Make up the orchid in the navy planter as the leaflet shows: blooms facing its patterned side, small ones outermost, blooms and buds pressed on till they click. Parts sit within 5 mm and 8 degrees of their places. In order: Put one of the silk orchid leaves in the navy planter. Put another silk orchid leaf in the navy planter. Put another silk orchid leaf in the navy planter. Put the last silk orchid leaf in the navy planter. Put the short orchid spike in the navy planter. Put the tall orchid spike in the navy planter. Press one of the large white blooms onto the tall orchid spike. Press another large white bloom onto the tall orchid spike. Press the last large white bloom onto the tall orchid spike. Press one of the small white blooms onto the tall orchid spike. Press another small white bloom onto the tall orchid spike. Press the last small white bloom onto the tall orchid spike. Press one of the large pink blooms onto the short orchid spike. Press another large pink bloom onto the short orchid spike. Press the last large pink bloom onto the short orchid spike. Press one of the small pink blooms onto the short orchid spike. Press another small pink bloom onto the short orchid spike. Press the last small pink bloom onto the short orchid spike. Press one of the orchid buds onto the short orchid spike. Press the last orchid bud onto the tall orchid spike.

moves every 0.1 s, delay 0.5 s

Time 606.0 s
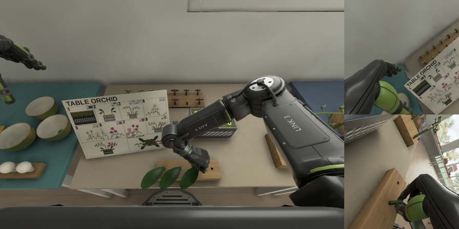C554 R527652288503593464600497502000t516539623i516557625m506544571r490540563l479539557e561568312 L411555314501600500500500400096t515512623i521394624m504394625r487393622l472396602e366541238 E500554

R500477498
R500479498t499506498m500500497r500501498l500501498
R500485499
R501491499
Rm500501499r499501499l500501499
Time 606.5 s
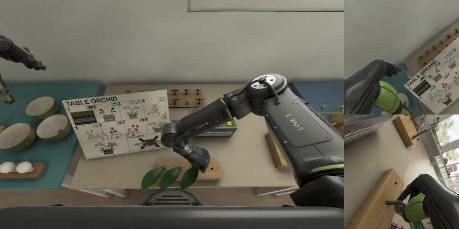C554 R526649288503593464600497502000t516537624i516556625m506544567r490540559l479540554e562567312 L411555314501600500500500400096t515512623i521394624m504394625r487393622l472396602e366541238 E500554

hold
hold
Rt501506498r500502499
hold
R501500499
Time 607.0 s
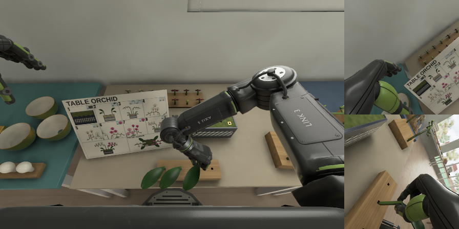C554 R526641288503593464600497502000t515538624i516556625m506544564r491541557l479541551e563561313 L411555314501600500500500400096t515512623i521394624m504394625r487393622l472396602e366541238 E500554

hold
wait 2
R505494504
R510488510500498500500
R517482519499491500500
R523478526499482499500
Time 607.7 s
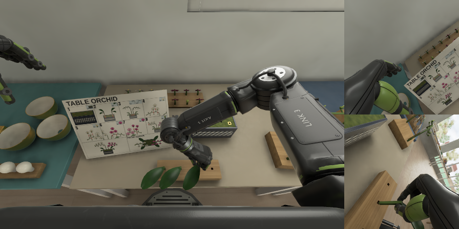C554 R526641287503593464600497502000t516538623i516556625m507545563r490543556l478542551e563561313 L411555314501600500500500400096t515512623i521394624m504394625r487393622l472396602e366541238 E500554

R525478529498474498500e507470501
R524481528498469498500e500460500
R523483529498468497500t501508497i501492497e501464498
R524484529498468497500t501510497i501490497e508470496
R526486529499468497500t501512496i502488496
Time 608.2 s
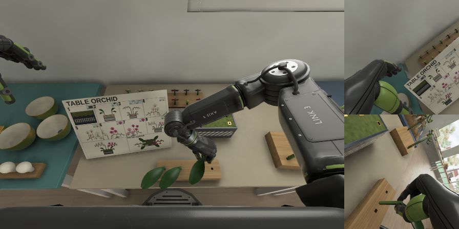C554 R531636294507593463599497511000t516538623i516556624m507545563r490543556l478542551e567557313 L411555314501600500500500400096t515512623i521394624m504394625r487393622l472396602e366541238 E500554

R527487529499467497500t501513496i502487495e522480492
R527491528499467496500t502515494i503485493e525485490
R527491529500468496500e528484487
R526492529501468497500t502515494e538492483
R527495529501468497500i502485494e551505477
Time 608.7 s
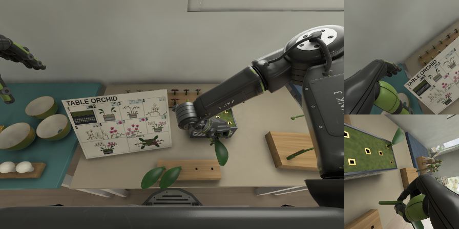C554 R545627310530591470578495562000t516538623i516556625m507545563r490543556l478542551e571540312 L411555314501600500500500400096t515512623i521394624m504394625r487393622l472396602e366541238 E500554

R529501531501472497500e553516474
R529507530501479498500e548523473
R522512522501488499500e532524481
R512514512e517525490
R504509504
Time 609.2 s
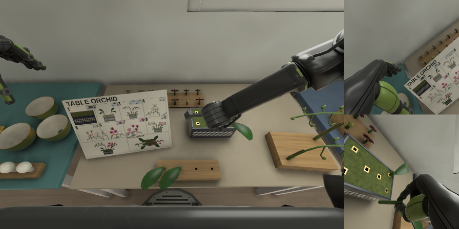C554 R559622327547588493529493596000t516539623i517555624m507545563r490543556l478542551e586531305 L411555314501600500500500400096t515512623i521394624m504394625r487393622l472396602e366541238 E500554

R501503500t502510497i502490496m500500499
Rt501505499i501495499
hold
Ri501494498
R500500499500499497500t501507498i501493498
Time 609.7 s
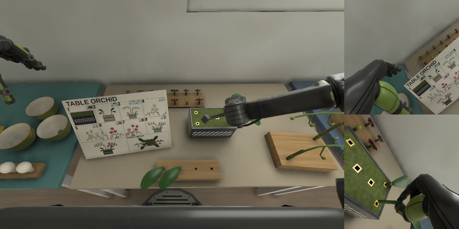C554 R569627339549587506503492600000t516539623i516555624m507545563r490543556l478542551e605542295 L411555314501600500500500400096t515512623i521394624m504394625r487393622l472396602e366541238 E500554

R500501498500498495500
R500502497500498494500
R500502497499498494500
hold
hold
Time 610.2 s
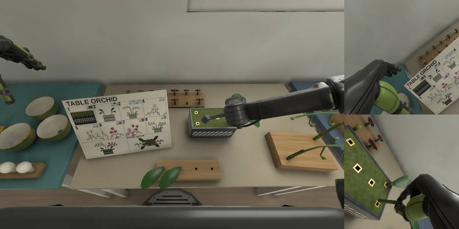C554 R570628339550587506503491600000t516538624i517555625m507545562r490543556l478542551e606543294 L411555314501600500500500400096t515512623i521394624m504394625r487393622l472396602e366541238 E500554

hold
R502501499500498498500
R503502499499497497500e502505499
R504503499499497497500e505508497
R505504500e504509497
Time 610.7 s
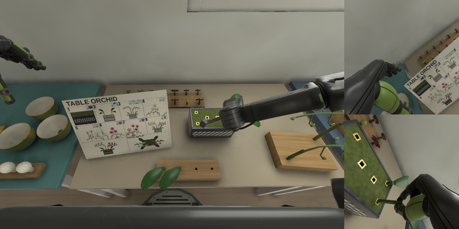C554 R570628339557582507499492600000t516538624i516556625m507545562r490543556l478542551e603543297 L411555314501600500500500400096t515512623i521394624m504394625r487393622l472396602e366541238 E500554

R504505500e503507498
R502505500
R501504499500500500500t502509497i501491496
R501503499t503510497i502489496
Rt504512496i502487495
Rt504514495i502486494
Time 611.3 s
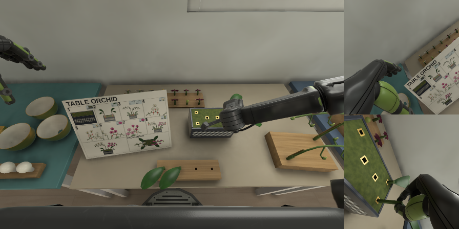C554 R571630339560580508495494600000t516538624i516556625m507545562r490543556l478542551e604546297 L411555314501600500500500400096t515512623i521394624m504394625r487393622l472396602e366541238 E500554

Rt505516494i503483493
R501500499500501500500
R500498499500503500500
R499498499500504500500
R499499500500504500500
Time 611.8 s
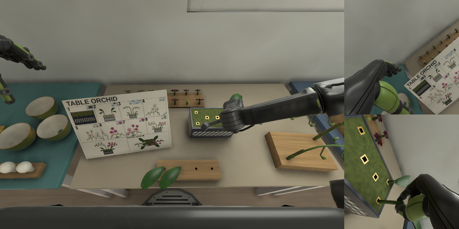C554 R571631339560580509495493600000t515539624i516555625m507545562r490543556l478542551e604547297 L411555314501600500500500400096t515512623i521394624m504394625r487393622l472396602e366541238 E500554

R500501500t503511497i501489496
R500502499500501501500t502506498i499494498
R500504499t503507498i500493497
R501505499t503509497i501490496
Rt504511496i502488495
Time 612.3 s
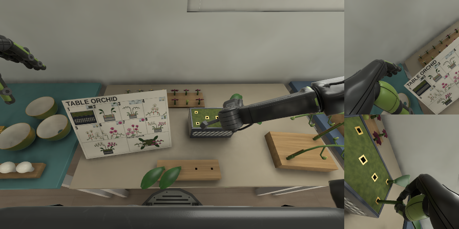C554 R571630339560579507498493600000t516539624i518555625m507545562r490543556l478542551e603547297 L411555314501600500500500400096t515512623i521394624m504394625r487393622l472396602e366541238 E500554

Rt504513495i502487495
Rt505514495i503485494
Rt505516494i503483493
hold
R501501498
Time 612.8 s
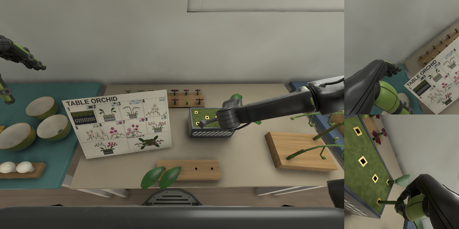C554 R571631340560580505501493600000t515539624i516555625m507545562r490543556l478542551e602548298 L411555314501600500500500400096t515512623i521394624m504394625r487393622l472396602e366541238 E500554

R501499499
R501497499
R501496499
Rt503513495i502487495
Rt500508497i501493497
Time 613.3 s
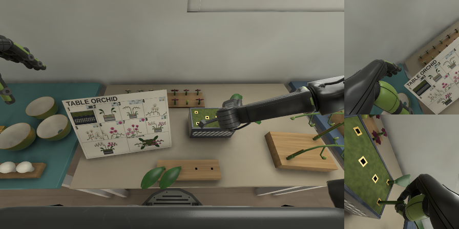C554 R571631340560580505501493600000t515539623i516555625m507545562r490543556l478542551e602548298 L411555314501600500500500400096t515512623i521394624m504394625r487393622l472396602e366541238 E500554

Rt500506498i501494498
hold
Rt500507498
R500497500
R500496499499499499500
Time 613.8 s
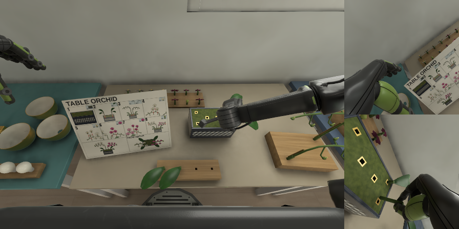C554 R571630339560580505501493600000t518539624i516555625m507545562r490543556l478542551e603547298 L411555314501600500500500400096t515512623i521394624m504394625r487393622l472396602e366541238 E500554

R500497499498498498500
R500499499497496498500
R500499499496495498500
R500499498495494497500t499507498m500500501
R500499498495494497500
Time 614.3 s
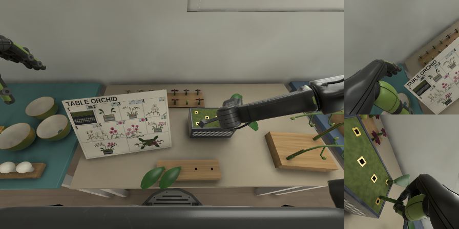C554 R570630339560580505501493600000t518538624i516555625m507545562r490543556l478542551e603547298 L411555314501600500500500400096t515512623i521394624m504394625r487393622l472396602e366541238 E500554

R499500498495494497500
R499500499496494497500
R500499499496495498500
R500498499497496499500
R501499499498498499500e503503498
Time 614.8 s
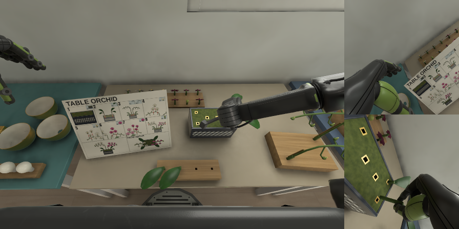C554 R570629339563577505493500600000t518538624i516555625m507545562r490543556l478542551e602545298 L411555314501600500500500400096t515512623i521394624m504394625r487393622l472396602e366541238 E500554

Re503506498
hold
hold
hold
R499500498502500499500
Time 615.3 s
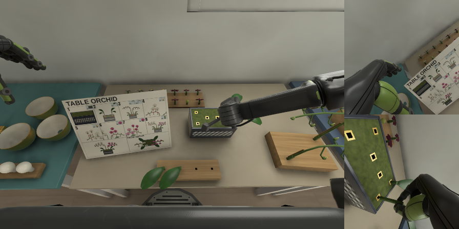C554 R570629339566575505483508598000t517538624i516555625m507545563r490543556l478542551e602543298 L411555314501600500500500400096t515512623i521394624m504394625r487393622l472396602e366541238 E500554

R499501497503500499500
R500503498503500499500
R502505500
R502505500t498507498
R502504500
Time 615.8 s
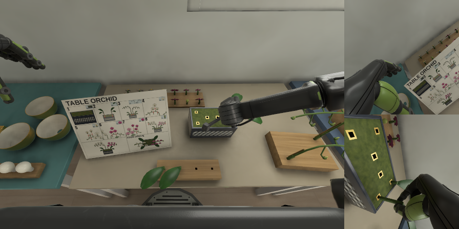C554 R570628339566575505483509598000t517538624i516555625m507545563r490543556l478542551e603544297 L411554314501600500500500400096t515512623i521394624m504394625r487393622l472396602e366540237 E500554

hold
hold
hold
R500502499501503499500
R500505499501506499500
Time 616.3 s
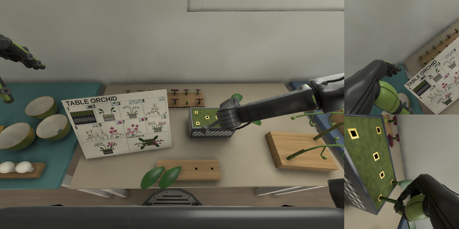C554 R570631339567573507483505598000t517538624i516555625m507545563r490543556l478542551e602546298 L411554314501600500500500400096t515512623i521394624m504394625r487393622l472396602e366540237 E500554

R500509500501506500500
R500513500501504500500
R501516499
R501516499
R501513499
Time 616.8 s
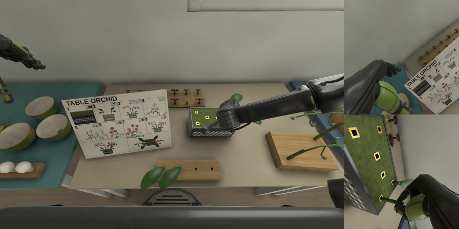C554 R570632339568573507485505599000t516538624i516555625m507545563r490543556l478542551e601547299 L411554314501600500500500400096t515512623i521394624m504394625r487393622l472396602e366540238 E500554

R501509499
hold
Rt501507498
hold
hold
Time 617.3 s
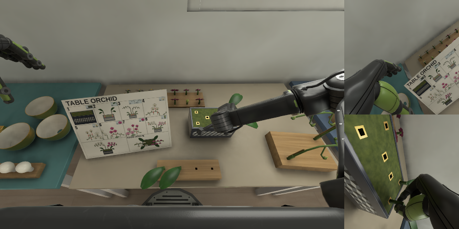C554 R570638339569573503491504600000t516538624i516555625m507545563r490543556l478542551e597553301 L411554314501600500500500400096t515512623i521394624m504394625r487393622l472396602e366540237 E500554

Lm500501500
Li498500500m500515500r500508501l500501501
Li496500500m500547485r500538496l502520507
Li495500500m501555465r502563471l505552498
Lm502543453r502555450l507563471
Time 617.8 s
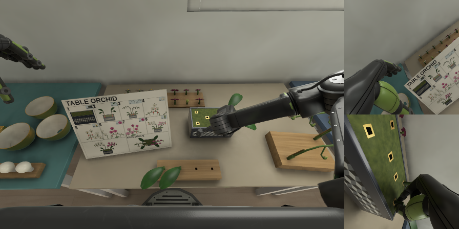C554 R570641339569573503491504600000t516538624i516555625m507545563r490543556l478542551e597554302 L411554314501600500500500400096t515512623i521394624m504394625r487393622l472396602e366540237 E500554

Li498500500m502519463r503528451l505543452
Ll502514460
Ll500500482
Lr500499497
Rt500504499i501497499 Lt500489501i500511501r500500498l501500498
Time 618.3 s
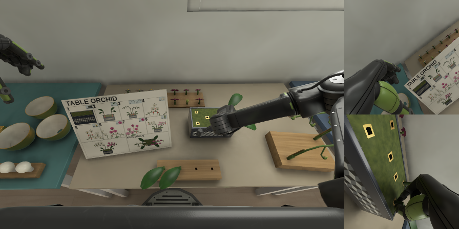C554 R570641339569573503491504600000t516538624i516555625m507545563r490543556l478542551e597554302 L411554314501600500500500400081t515512623i517394624m504438611r487432616l474419609e366540237 E500554

Rt501500500i500499500
Rt500498500i500502500 Lt500486501i500514501
Rt500496500i499504500 Lt500488500i500513500
Rt499491500i499509500m500500502r500499502l500499501 Lt500487500i500513500
Rm500498506r500497503l501497503 Lt500487500i500512500
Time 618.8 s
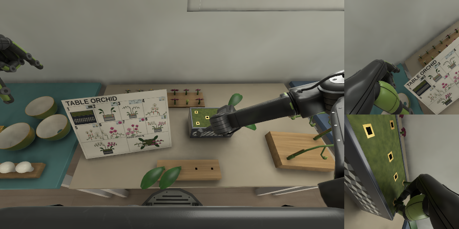C554 R570641339569573503491504600000t516538624i516555625m507545563r490543556l478542551e597554302 L411554314501600500500500400072t515512623i516395624m506457574r490460567l478461561e366540237 E500554

Rt499495500m500499504r500499505l500499504 Lt500488500i500512500
Rm500497505r500499503l500499503 Lt500490500i499512500
Rm500498504r500501505l500499506 Lt500491500i500512500
Rr500499505 Lt500491500i500505500
Rm500500502r500499505 Lt500492500i500505500
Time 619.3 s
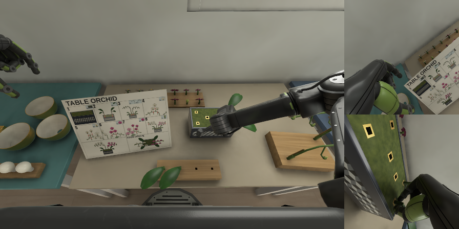C554 R570641339569573503491504600004t516533625i516560625m507545564r490543556l478542551e597554302 L411554314501600500500500400042t515493624i516416625m506457574r490460566l479461560e366540237 E500554

Rm500501502 Lt501490498i501512497m500499499r500500499l500500499
Lt500497500i500502500m500499500r500499500l500499500
Lt501488497i502512497m500500499r500500499l500500499
R498497499m499501501 Lt499503501i499496501m500500501r500500501l500500501
R493492498m499501501 Lt499503501i499496501
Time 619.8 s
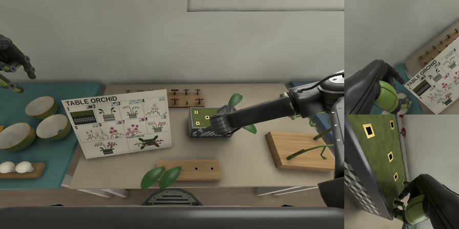C554 R570641339569573503491504600010t515528625i515566625m507542571r490541563l478539558e597554302 L411554314501600500500500400018t515477625i515432625m506457574r490460566l479461560e366540237 E500554

R489486498
R486481498
R489472498498502502500m500500501
R498460498496506505500
R508453498494513510500
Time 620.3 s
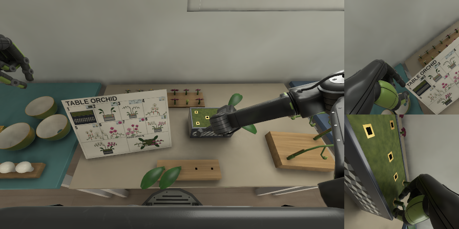C554 R569641339569573503491504600011t515528625i515566625m507543573r490540566l478539559e597554302 L411554314501600500500500400002t516466623i517442624m506456574r490460565l479461559e366540237 E500554

R515452497492519516500
R518452497492522520500
R520452497493522522500
R521453496494522522500
R522454495496523522500
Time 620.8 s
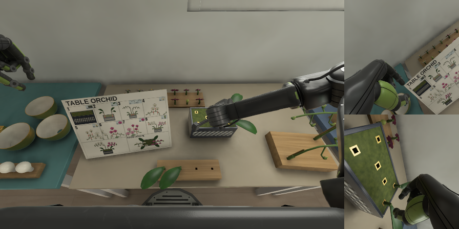C554 R564628338566575499495506600011t515528625i515566625m506543574r490540566l478539559e597547302 L411555314501600500500500400011t515472625i515435625m506456575r490460566l479461560e366540237 E500554

R522454494498523523500
R523455493499523523500
R524456492501523522500
R524457491504523522500
R525457491505520519500e516502466
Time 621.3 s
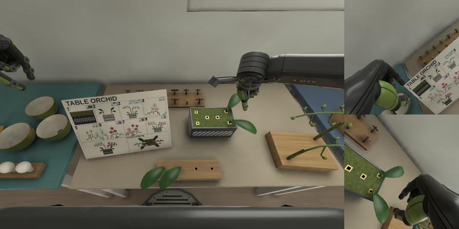C554 R572604336530590469527523594011t515528625i515566625m506543574r490540566l478539559e613536286 L411554314501600500500500400011t515472625i515435625m506456575r490460566l479461560e366540238 E500554

R525457490504516515500e512501471
R521463491503510510500e507500480
R516475493
R510486496500501501500
R504494498
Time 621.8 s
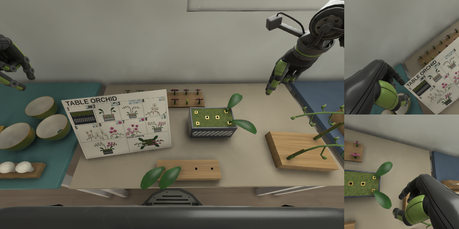C554 R580582333481593467549538579011t515528625i515566625m506543574r490540566l478539559e626536267 L411554314501600500500500400011t515472625i515435625m506456575r490460566l479461560e366540238 E500554

hold
hold
R500500499
hold
hold
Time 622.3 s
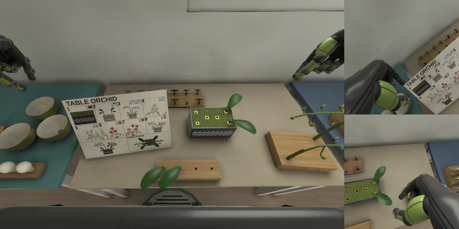C554 R591564330457588479556544570011t515528625i515566625m506543574r490540566l478539559e629536257 L411555314501600500500500400011t515472625i515435625m506456575r490460566l479461560e366541238 E500554

L500498498
hold
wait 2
B499498500
B495491500
L501499498 B489481500
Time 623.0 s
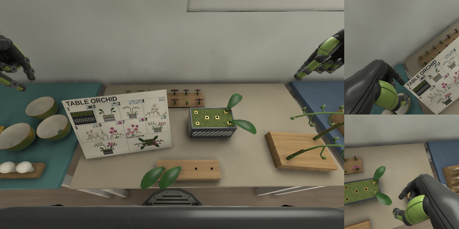C554 R591564330457588479556544570011t515528625i515566625m506543574r490540566l478539559e629536257 L411555314501600500500500400011t515472625i515435625m506456575r490460566l479461560e366541238 E500554

B483471500
B477463500
B473456500
B470450500
B468445500
B466443500
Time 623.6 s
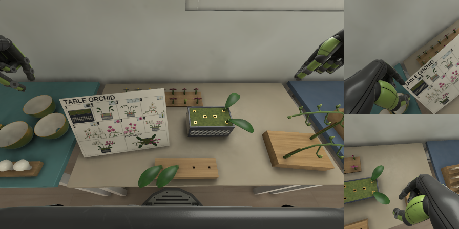C554 R591564329458588478557544570011t515528625i515566625m506543574r490540566l478539559e630536257 L412555313502600500500500400011t515472625i515435625m506456575r490460566l479461560e366541237 E500554

B466442500
B466444499
B468446499
B471451500
B475457500
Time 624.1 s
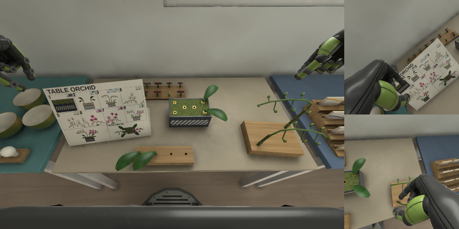C554 R591564330457588479556544570011t515528625i515566625m506543574r490540566l478539559e627537259 L411555314501600500500500400011t515472625i515435625m506456575r490460566l479461560e363541240 E500554

B479465500
R496498502500500499500 B484474500
B490483500
B496492500
hold
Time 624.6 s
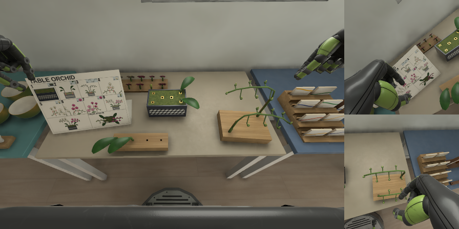C554 R591564330457588479556544570011t515528625i515566625m506543574r490540566l478539559e626536259 L411554314501600500500500400011t515472625i515435625m506456575r490460566l479461560e362541240 E500554

R498500502
hold
hold
hold
hold
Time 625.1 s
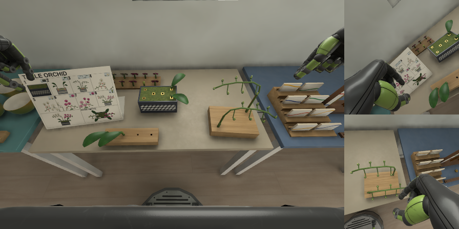C554 R590564330458588479556544570011t515528625i515566625m506543574r490540566l478539559e628536258 L410554314501600501500501400011t515472625i515435625m506456575r490460566l479461560e364542239 E500554

hold
hold
hold
hold
L500500499
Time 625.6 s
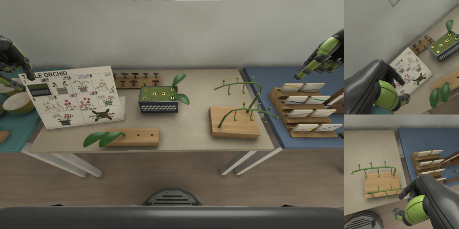C554 R591564330458588479557544570011t515528625i515566625m506543574r490540566l478539559e629536257 L411555314501600500500500400011t515472625i515435625m506456575r490460566l479461560e366541238 E500554

L499503500500499500500
L498506500499498499500
L497509501498497499500
L496513502498496499500
L496516503498496498500
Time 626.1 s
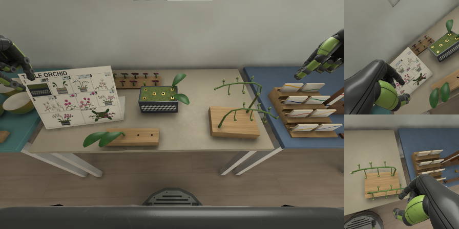C554 R591564330458588479557544570011t515528625i515566625m506543574r490540566l478539559e629536257 L411555314501600500500500400011t515472625i515435625m506456575r490460566l479461560e366541238 E500554

L497518503498496498500
Re499500500 L498520503497495499500e500511504
L500523504497495499500e500512506
L503523505497496498500e500514509
L505527505496496499500e501516511
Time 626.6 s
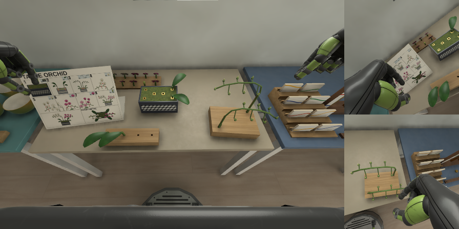C554 R591564330458588479557544570011t515528625i515566625m506543574r490540566l478539559e629536257 L410560315503600498505498400011t515472625i515435625m506456575r490460566l479461560e365544239 E500554

L507527506496496500500e501517513
L510528506497497500500e503516514
L514528506497498500500e505517518
L517527506497499501500e505516519
L519526506497500502500e506514521
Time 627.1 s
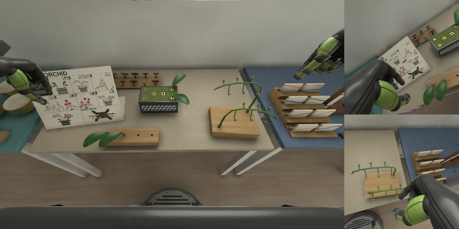C554 R591564330458588479557544570011t515528625i515566625m506543574r490540566l478539559e629536257 L410572317507599492513491401011t515472625i515435625m506456575r490460566l479461560e365552242 E500554

L520525506498500503500e507512522
L522524506499501504500e508508524
L523522505500502505500e510508525
L523519504500502506500e510505526
L523518503501503506500e512502526
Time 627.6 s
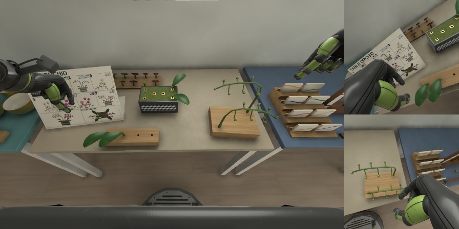C554 R591564330458588479557544570011t515528625i515566625m506543574r490540566l478539559e629537257 L417588321506599486517485403011t515472625i515435625m506456575r490460566l479461560e367561250 E500554

L522516503502504507500e511499525
L520514502502504507500e511496524
L518512502503504508500e512495524
L516510502504504508500e513494523
L514508501504504508500e512494521
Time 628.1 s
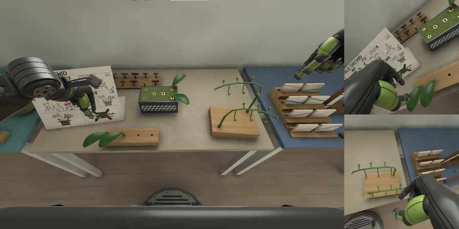C554 R591564330458588479557544570011t515528625i515566625m506543574r490540566l478539559e629536257 L429600324496599484516485402011t515472625i515435625m506456575r490460566l479461560e372565263 E500554

L511506501504504507500e511492518
L509505501504504507500e511490517
L507504501504503507500e508490515
L505503501504503506500e509491513
L503502500504503505500e506492509
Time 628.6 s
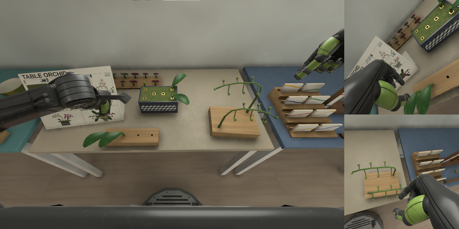C554 R591564330458588479557544570011t515528625i515566625m506543574r490540566l478539559e629536257 L438607326481598490510492401011t515472625i515435625m506456575r490460566l479461560e378563276 E500554

L502501500503502505500
L501500500502502504500e506495507
L501501500502502503500
Le502495503
hold
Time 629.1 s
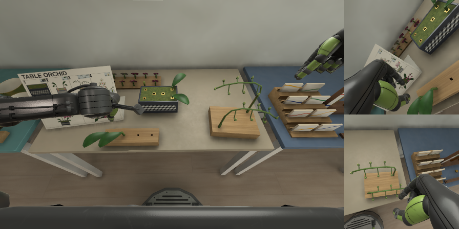C554 R591564330458588479557544570011t515528625i515566625m506543574r490540566l478539559e629536257 L442609328468595499504500400011t515472625i515435625m506456575r490460566l479461560e383558285 E500554

hold
L499499499
hold
hold
hold
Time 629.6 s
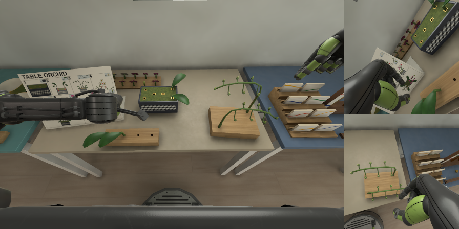C554 R591564330458588479556544570011t515528625i515566625m506543574r490540566l478539559e629537257 L443610328463593503501504400011t515472625i515435625m506456575r490460566l479461560e385556288 E500554

hold
L499499500
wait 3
L499508499
L499520498
L501535498
L502546499e506522503
L501553499e509524503
